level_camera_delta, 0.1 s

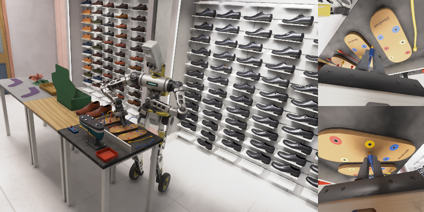R -215 893 1820, 36 87 -32, 59 5 81, 12. L -92 829 1796, -36 93 4, -12 0 -99, 11. Base. Camera 944, 3 36 93, 100 -10 0

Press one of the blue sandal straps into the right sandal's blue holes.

R500500500500500500488 L500500500500500500489 B500500500
